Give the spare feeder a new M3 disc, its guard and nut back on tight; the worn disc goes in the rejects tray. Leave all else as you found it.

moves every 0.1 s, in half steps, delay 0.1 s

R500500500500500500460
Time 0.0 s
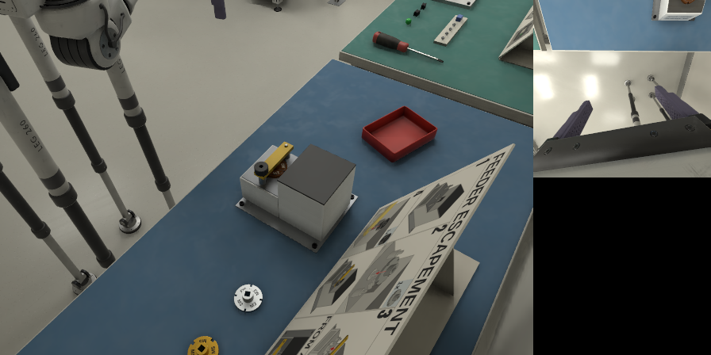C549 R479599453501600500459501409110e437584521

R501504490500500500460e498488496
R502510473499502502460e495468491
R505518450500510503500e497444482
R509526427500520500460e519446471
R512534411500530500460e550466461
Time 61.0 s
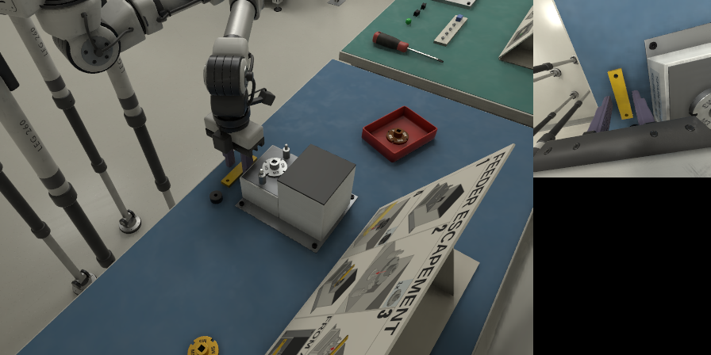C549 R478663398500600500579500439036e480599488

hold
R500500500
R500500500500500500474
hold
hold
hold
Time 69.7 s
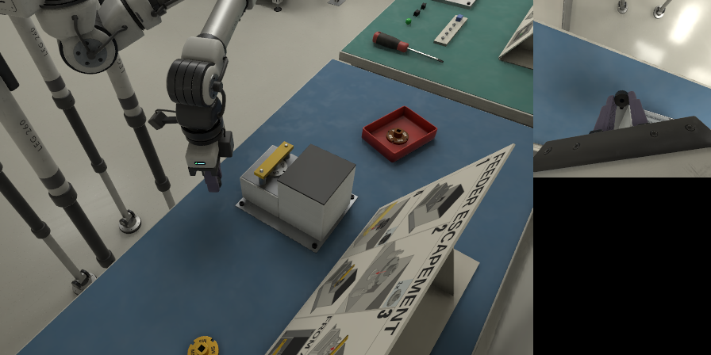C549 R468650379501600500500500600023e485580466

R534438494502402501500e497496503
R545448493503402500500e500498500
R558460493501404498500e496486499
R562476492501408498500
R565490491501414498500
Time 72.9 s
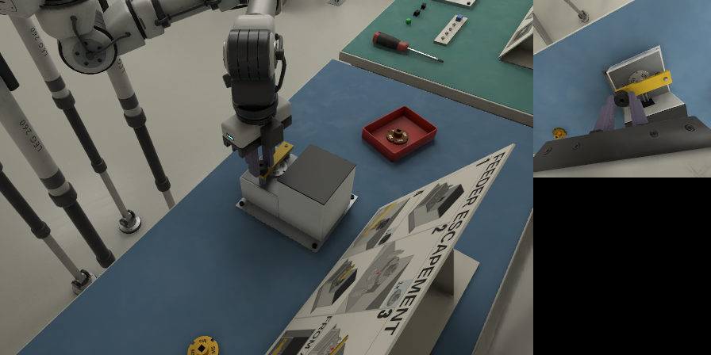C549 R491638375501600500581499559023e489593465

R496506502500628503500e500502503
R497506503500628503500
R497504503500628503500
R497504503500626503500e499496502
R499504502500626503500
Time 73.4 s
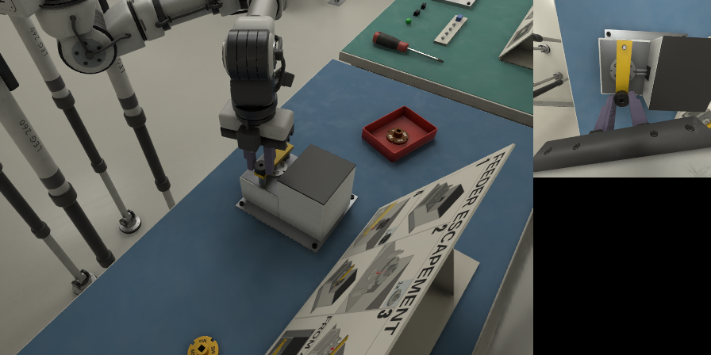C549 R490638375501600500583499444023e490595464

R499502502500628503500
R499502502500628503500e499494502
R499500502500628503500
R499500502502628501500
R500500500502626501500e500496500
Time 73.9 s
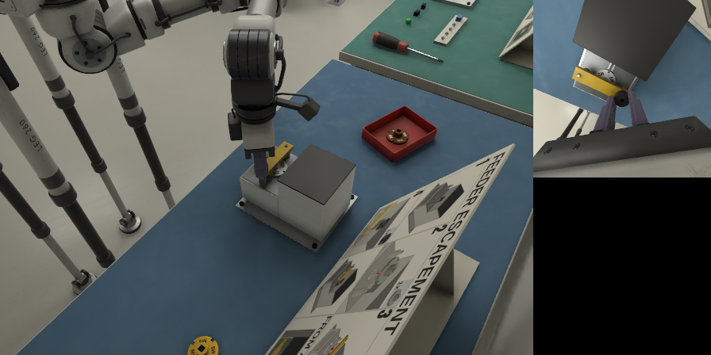C549 R490638376500600500496500400023e489594465

R500498500500626500500e497484500
R500498500500626500500
R500498500499626502500
R498496499499618502500
R498496499500576500500
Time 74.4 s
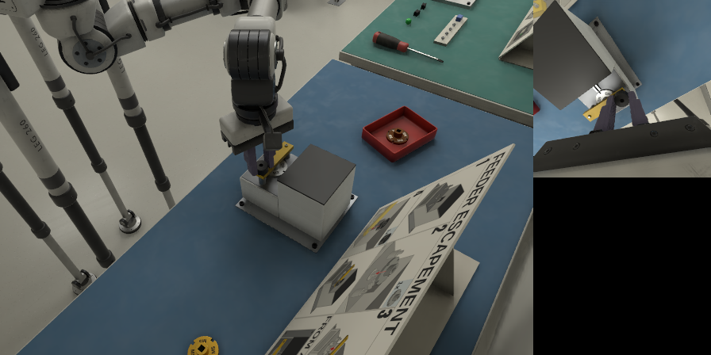C549 R490638376500600500409500459023e490596464

R498496499499532502500
hold
hold
R500500500500500500500
hold
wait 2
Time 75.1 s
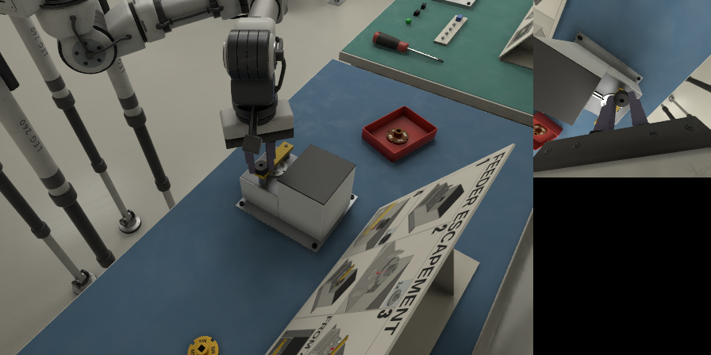C549 R490638376501600500402501482023e490598464

R498498499500496500514
R498496499500492500509
R498496499499484502500
R498500499500470500500
R500504500500436500500
R500504500500400500500
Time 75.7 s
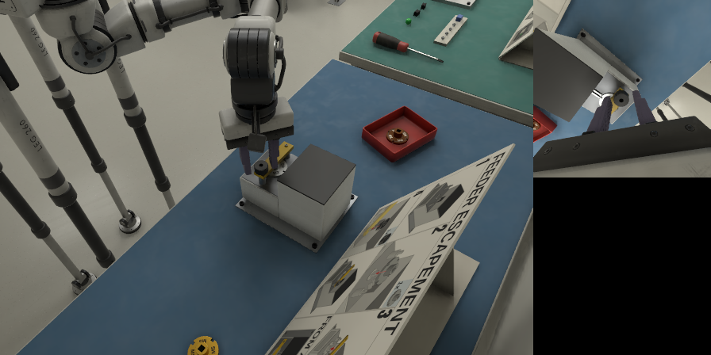C549 R490638376500600500406500466035e490597464

R502500501500380500500
R502500501503378500500
R500500500502378501500
R498500499500376500500
R500500500501376498500
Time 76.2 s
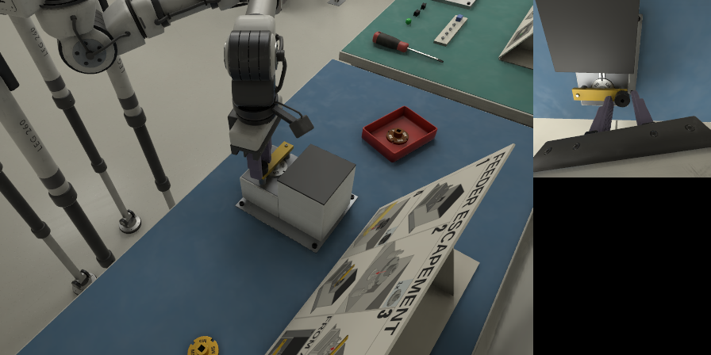C549 R490638376500600500471500404032e489591465

R500500500501376498500
R500500500500376500500
R502500501500376500500
R502500501500376500500
R500498500500378500500e492478501
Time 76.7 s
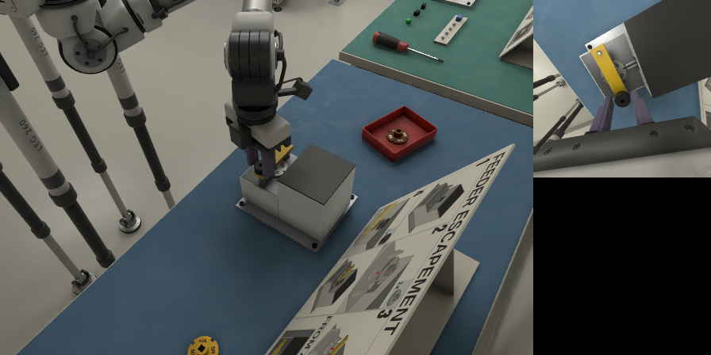C549 R490638376500600500580500440032e486580466

R500500500500378500500e497492500
R500500500500376500500e498496499
R500500500503376500500e501502498
R500500500503376500500
R501500498501378498500e502504501
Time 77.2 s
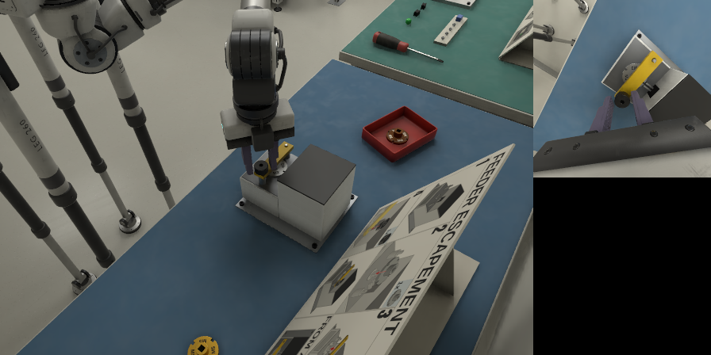C549 R490638376500600500594500533032e485579466

R500500500501376498500e500502503
R500500500500376500500e506518502
R500500500501376498500
R500500500501378498500e498494499
R499500502501378498500e500500500
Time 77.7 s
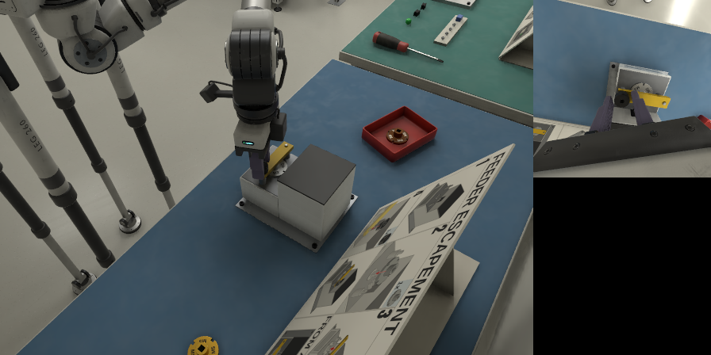C549 R490638376500600500514500599032e485579466

R500500500500376500500e503508500
R500500500500376500500e502506501
R500500500502376501500
R500500500502386501500
R500500500501426498500e493478496
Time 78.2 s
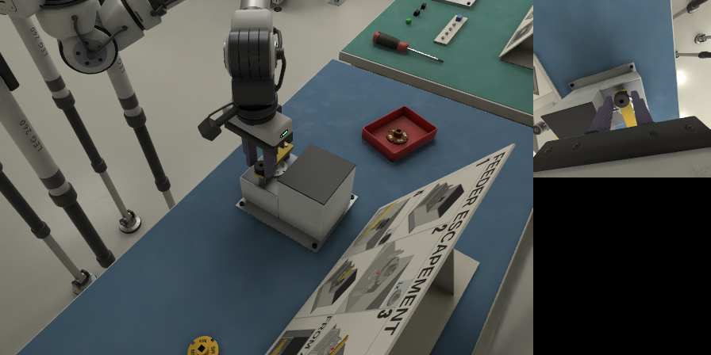C549 R490638376500600500413500549032e484577465

R500500500501470498500
R500500500500494500500
hold
R500500500500500500481
hold
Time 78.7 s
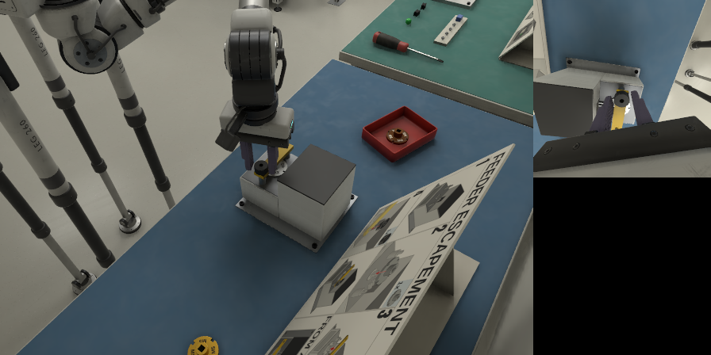C549 R490638376500600500404500528032e484576465

hold
hold
hold
hold
R500500500500508500500
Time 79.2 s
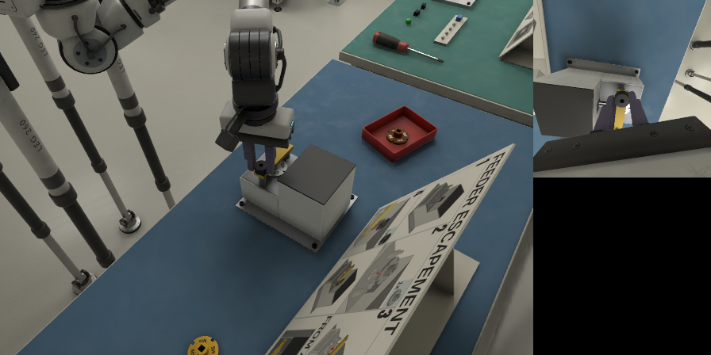C549 R490638376501600500404500528023e484576465

R500500500499550502500
R498500499499596502500
R498500499499622502500
R497500500499626502500
R497500500499626502500e513544500
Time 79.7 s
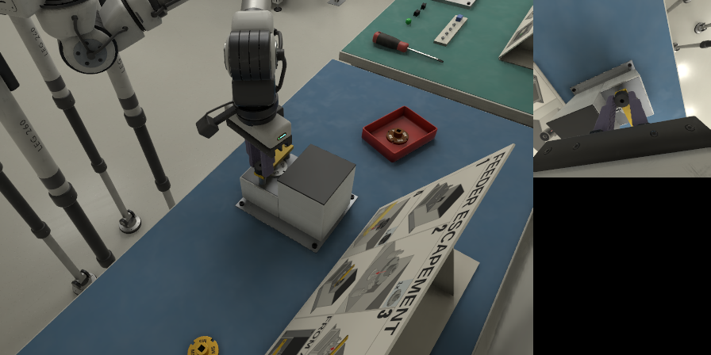C549 R491638376501600500451500587023e486582465

R497500500499626502500
R497500500499626502500
R497500500500628503500
R497500500500628503500
R497500500500626503500e509538495
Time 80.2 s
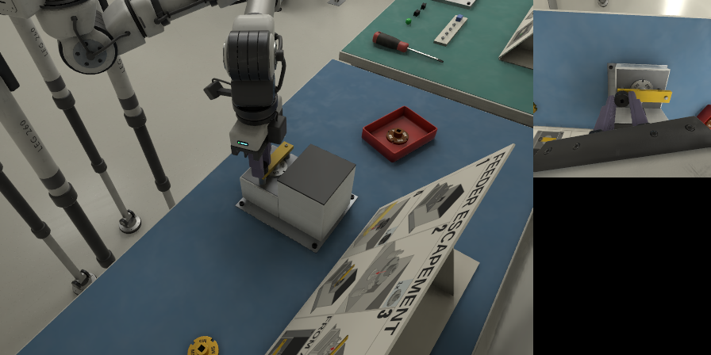C549 R491638376501600500558499582023e489592465

R497500500500626503500
R497500500500626503500e501504498
R497500500499626502500
R499500502499626502500
R499500502500628503500e499494502
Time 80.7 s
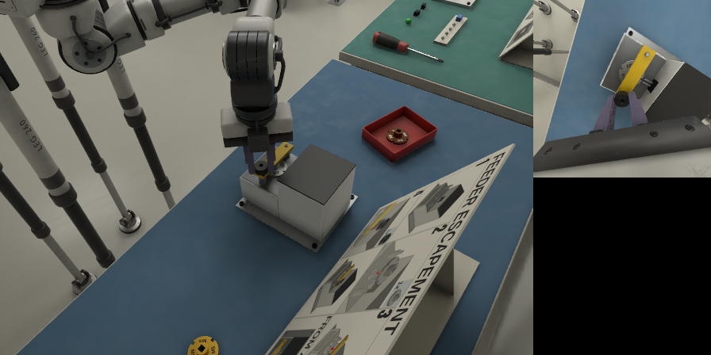C549 R491638376501600500599499484023e490596464

R499500502500628503500e497488503
R499500502500626503500
R499500502500626503500e500502500
R499500502500626503500e499492502
R500500500500626503500
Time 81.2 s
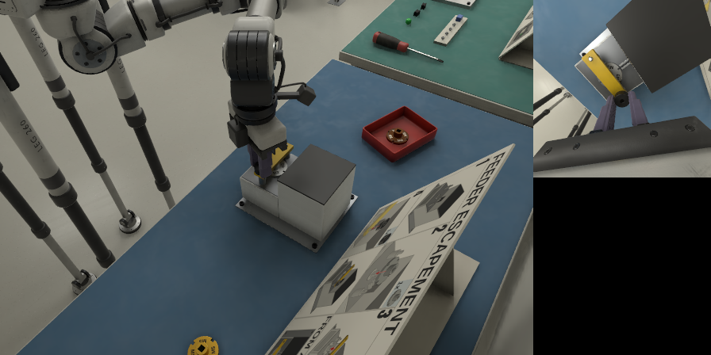C549 R490638376501600499539499408023e489595465

R500500500500626503500
R500500500500626503500e500496497
R500500500500626500500
R500500500500628500500
R500500500499628502500
